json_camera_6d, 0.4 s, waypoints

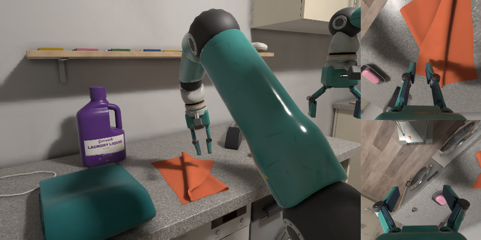R 405 -7 632, 2 97 22, -98 -3 22, 96. L 77 95 789, 21 94 29, -98 17 14, 23. Camera 356, -2 -97 -22
{"right": {"position": [0.405, -0.007, 0.632], "rotation": [-0.220, 0.224, -0.949, -0.975, -0.028, 0.219], "gripper": 0.096}, "left": {"position": [0.077, 0.095, 0.789], "rotation": [-0.077, 0.307, -0.949, -0.975, 0.174, 0.135], "gripper": 0.023}}

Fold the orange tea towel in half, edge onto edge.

{"right": {"position": [0.406, -0.007, 0.633], "rotation": [-0.220, 0.223, -0.950, -0.975, -0.028, 0.219], "gripper": 0.096}, "left": {"position": [0.112, 0.088, 0.873], "rotation": [-0.303, 0.225, -0.926, -0.953, -0.042, 0.301], "gripper": 0.023}}
